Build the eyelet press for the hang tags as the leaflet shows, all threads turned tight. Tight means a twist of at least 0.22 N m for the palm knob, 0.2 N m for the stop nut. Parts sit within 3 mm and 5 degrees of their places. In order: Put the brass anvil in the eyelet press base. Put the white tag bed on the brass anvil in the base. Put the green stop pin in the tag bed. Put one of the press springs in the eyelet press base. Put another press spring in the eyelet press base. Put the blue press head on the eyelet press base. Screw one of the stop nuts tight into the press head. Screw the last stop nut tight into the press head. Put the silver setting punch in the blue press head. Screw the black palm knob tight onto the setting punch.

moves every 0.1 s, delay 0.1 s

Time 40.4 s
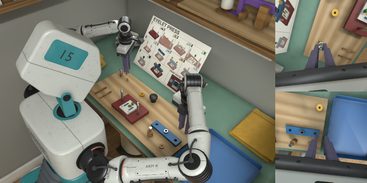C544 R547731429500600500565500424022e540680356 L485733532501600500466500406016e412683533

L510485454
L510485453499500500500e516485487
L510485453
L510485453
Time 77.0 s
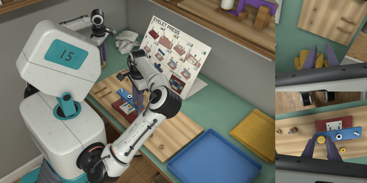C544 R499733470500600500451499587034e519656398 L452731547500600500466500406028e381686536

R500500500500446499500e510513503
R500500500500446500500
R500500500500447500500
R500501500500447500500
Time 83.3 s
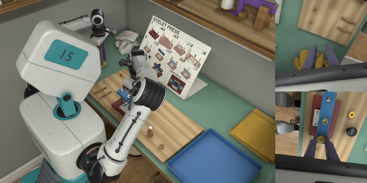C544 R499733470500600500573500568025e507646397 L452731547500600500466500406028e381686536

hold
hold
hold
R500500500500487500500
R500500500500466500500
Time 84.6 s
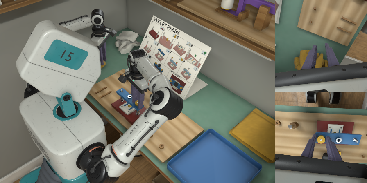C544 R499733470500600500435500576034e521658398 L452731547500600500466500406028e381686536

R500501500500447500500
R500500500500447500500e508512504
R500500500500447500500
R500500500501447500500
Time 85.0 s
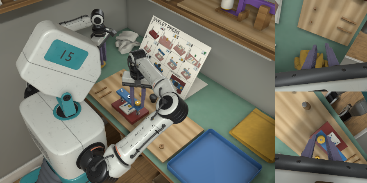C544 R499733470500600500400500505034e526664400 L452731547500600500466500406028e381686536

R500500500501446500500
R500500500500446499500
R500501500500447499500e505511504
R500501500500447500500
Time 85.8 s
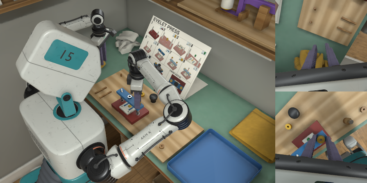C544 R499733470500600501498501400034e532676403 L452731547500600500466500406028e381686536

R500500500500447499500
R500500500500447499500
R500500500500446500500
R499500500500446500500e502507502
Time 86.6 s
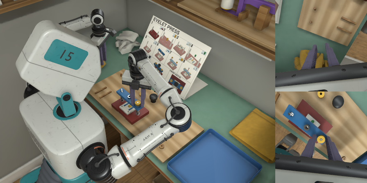C544 R499733470499600500596501471034e534682405 L452731547500600500466500406028e381686536

hold
R500500500500500500466
hold
hold
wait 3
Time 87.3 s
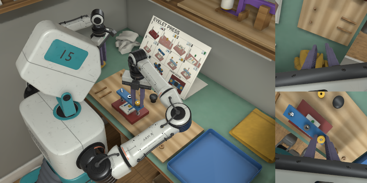C544 R499733470499600500596501471025e534683405 L452731547500600500466500406028e381686536

R500500500500512500500
R500500500500534500500
R500500500500549500500
R500500500500553500500e496487496
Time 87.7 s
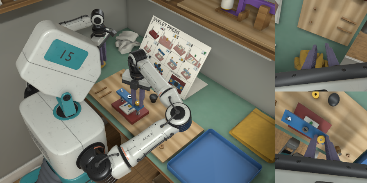C544 R499733470500600500586501450025e534681405 L452731547500600500466500406028e381686536

R500500500499553500500
R500500500499553500500
R500500500500554500500
R500500500500554500500e495486495
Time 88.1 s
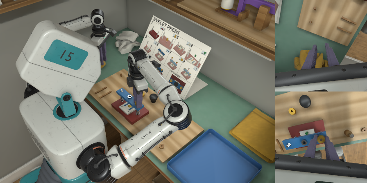C544 R499733470500600500524501403025e532677403 L452731547500600500466500406028e381686536

R500500499499553500500
R500500499499553501500
R500500499500554501500
R500500499499554500500e492485496
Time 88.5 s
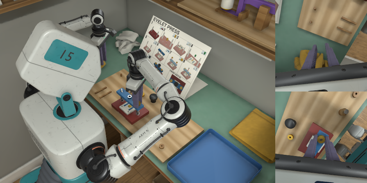C544 R499734470500600501447501415025e530671401 L452731547500600500466500406028e381686536

R500500499499553500500
R500500499499553500500
R500500499499554501500e490485497
R500500499500554501500
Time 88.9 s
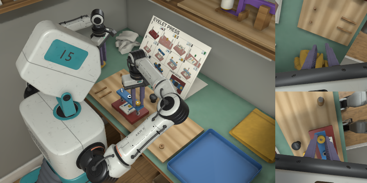C544 R499734470500600501402500480025e527665400 L452731547500600500466500406028e381686536

R500500499500553500500
R500500499499553500500
R500500499499554501500
R500500499500554501500e485484497
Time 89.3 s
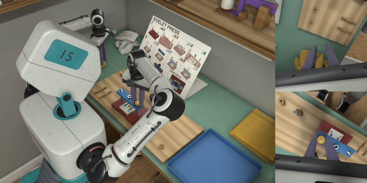C544 R499734470500600501418500557025e522659398 L452731547500600500466500406028e381686536

R500500499500553500500
R500500499500553500500
R500500499499553500500
R500500500499553500500
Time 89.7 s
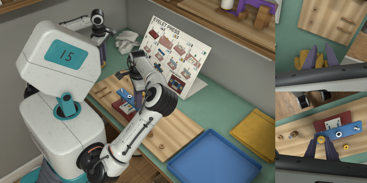C544 R499734470500600501484499599025e515652397 L452731547500600500466500406028e381686536

R500500500500554500500e478485500
R500500500500554500500
R500500500500541500500
R500500500500520500500
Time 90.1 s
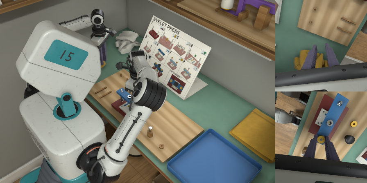C544 R499734470500600501560499580025e507646397 L452731547500600500466500406028e381686536

hold
hold
R500500500500500500510
R500500500500500500509
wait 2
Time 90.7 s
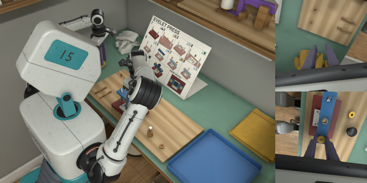C544 R499734470500600501573499568025e504645397 L452731547500600500466500406028e381686536

hold
hold
R500500500500496500500
R500500500500478500500
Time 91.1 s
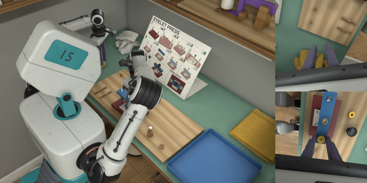C544 R499734470500600501573499568034e504645397 L452731547500600500466500406028e381686536

R500500500500458500500
R500500500500448500500
R500500500500447500500
R500500500500447500500e517513501
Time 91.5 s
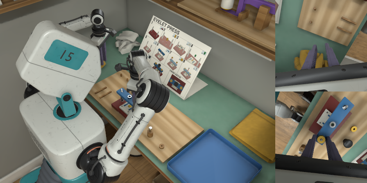C544 R499734470500600500529500596034e511649397 L452731547500600500466500406028e381686536

R500500500500447500500
R500500500500446500500
R500501500501446500500
R500500500501447500500
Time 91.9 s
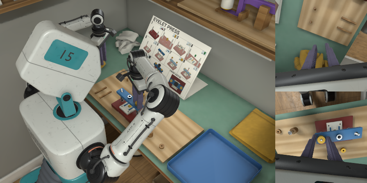C544 R499734470500600500451500587034e519656398 L452731547500600500466500406028e381686536

R500500500500447500500e511513503
R500500501500447500500
R500500500500447500500
R500501500501447500500
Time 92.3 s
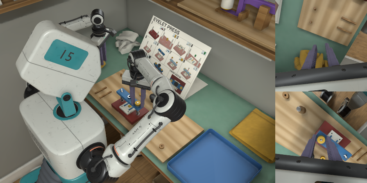C544 R499734470500600500403500525034e524662399 L452731547500600500466500406028e381686536

R500501500501446500500e508512502
R500500500500446500500
R500500500500447500500
R500500500500447500500
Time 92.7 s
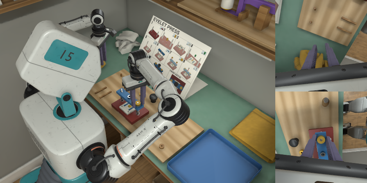C544 R499734470500600500415500447034e528668400 L452731547500600500466500406028e381686536

R500500500500447499500
R500500500500447499500e504511504
R499501500500446500500
R499500500500446500500
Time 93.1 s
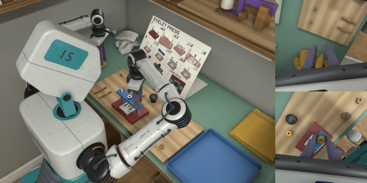C544 R499734470500600500478500402034e531674402 L452731547500600500466500406028e381686536

R500500500500447500500e504510503
R500501500500447500500
R500500500500446500500
R500501500500446500500
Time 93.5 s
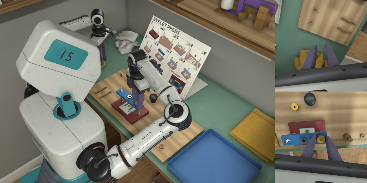C544 R499734470500600500556501417034e533679404 L452731547500600500466500406028e381686536

R501501500500450500500e502508503
R500500500500469499500
hold
R500500500500499500500
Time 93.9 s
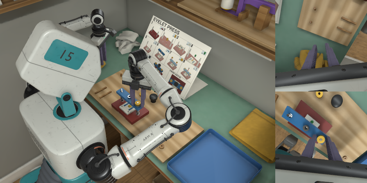C544 R499734470500600500595500469034e534682405 L452731547500600500466500406028e381686536

R500500500
R500500500500500500466
hold
hold
hold
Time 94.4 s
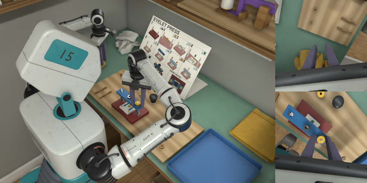C544 R499734470500600500596500471034e534682405 L452731547500600500466500406028e381686536

hold
hold
R500500500500504500500
R500500500500522500500
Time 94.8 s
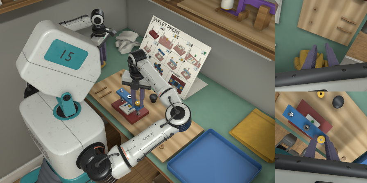C544 R499734470500600500596500471025e534682405 L452731547500600500466500406028e381686536

R500500500500541500500
R500500500500551500500
R500500500500553501500
R500500500500553501500e497488495
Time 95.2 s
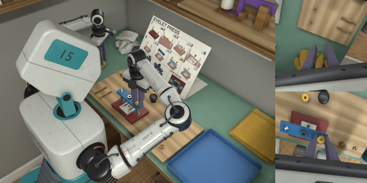C544 R499734470500600500569500428025e533680404 L452731547500600500466500406028e381686536

R500500500500553501500
R500500500500553501500
R500501500500553501500
R500501499500553501500e495487495
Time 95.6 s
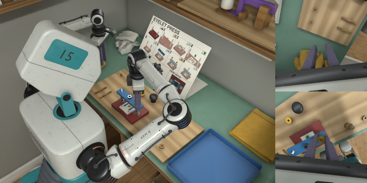C544 R499734470500600500497500400025e532675403 L452731547500600500466500406028e381686536

R500501499500552500500
R500501499500552500500
R500501499500553501500
R500501499500553501500e492486496
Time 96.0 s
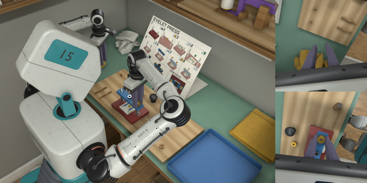C544 R499734470500600500427500431025e529670401 L452731547500600500466500406028e381686536

R500501499500553501500
R500501499499552500500
R500501499499552501500
R500501499499553501500e489485497
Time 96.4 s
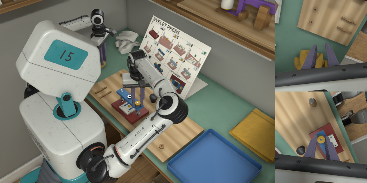C544 R499734470500600501400500504025e526664399 L452731547500600500466500406028e381686536

R500501499500553501500
R500501499500553500500
R500501499499552500500
R500501499500552501500
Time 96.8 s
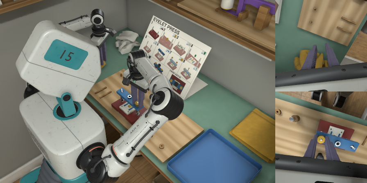C544 R499734470500600501432500574025e521657398 L452731547500600500466500406028e381686536

R500501499500553501500e483484498
R500501500500554500500
R500501500499550500500
R500501500499532500500
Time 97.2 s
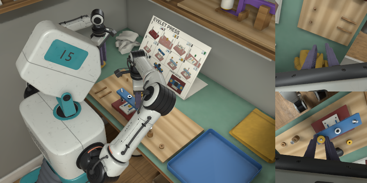C544 R499734470500600501503499600026e514651397 L452731547500600500466500406028e381686536

R499501500500512500500
hold
hold
R500501500500501500512 L500500500500500500515
hold
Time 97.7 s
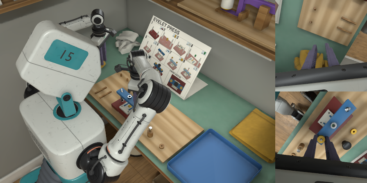C544 R499734470500600500531500595026e511649398 L452731547500600500466500406028e381686536

hold
hold
hold
hold
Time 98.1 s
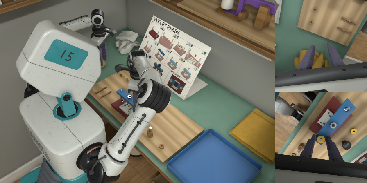C544 R499734470500600500532500595037e511649398 L452731547500600500466500406043e381686536

R500495499 L504500497500497500500
R501483498 L511498492500493500500
R506476495501492500500 L521501484500487500500
R514479488500478500500 L532509476500480500500
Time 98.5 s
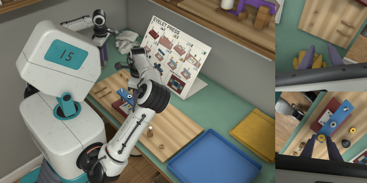C544 R499729469500600500531500595038e511648397 L455731545500600500473500404043e383686536

R521488483500466500500 L538515471500475500500
R524497481500459500500 L540516469500473500500e533491496
R524502480500456500500 L541515469500473499500
R523504480500455500500 L541515469500473499500
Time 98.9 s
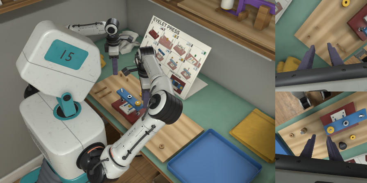C544 R508725462500600501479499598038e519652389 L472737532499600500510501401043e396683535

R523505480500455500500e520516480 L540516469499472499500
R524504480500455499500 L540516469499472499500
R523504480500455499500 L540516469500473499500e540497486
R523504481500455500500 L540516470500473500500e540498483
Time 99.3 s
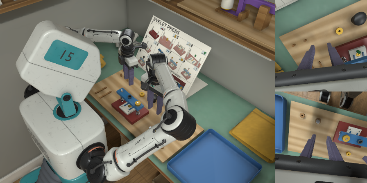C544 R518727453500600501422499563038e528659379 L489744519500600500550500413043e413681532

R524504481500455500500 L536513474500476499500e535500483
R524504481500456499500 L527511479500482499500e526501486
R523504480500456499500 L517506487500489499500
R523504480500455500500 L507502495500495499500
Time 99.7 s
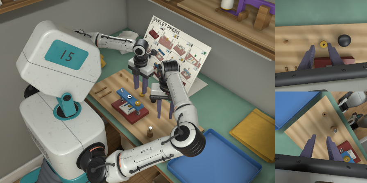C544 R529728445500600501400500501038e535667371 L503749508499600500574501433043e429681524

R523504480500455500500
R523504481500455499500e505513483
R523504481500455499500
R523503481499455499500 L500500500
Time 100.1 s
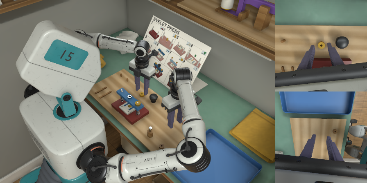C544 R539730436500600501422500438038e539675363 L504749508500600500576500435043e430681523

R520503483499461500500
R515503487500470500500
R509502492500481499500
hold
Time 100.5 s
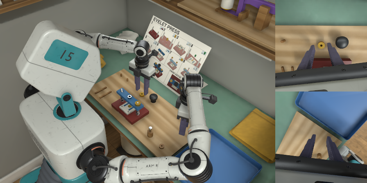C544 R547731430499600501463501407038e541681357 L504749508500600500576500435043e430681524

R501500500
R500500500500500500500
R500500500
hold
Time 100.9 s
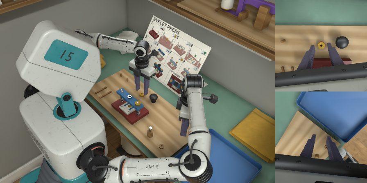C544 R547732429500600500467500406038e541681356 L504749508500600500576500435043e430681524

L500503500
L500509499
L500514499
L500515500
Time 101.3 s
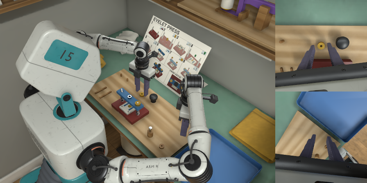C544 R547732429500600500467500406038e541681356 L504752507500600500576500435043e431682524

L500511500
L500505500
hold
hold
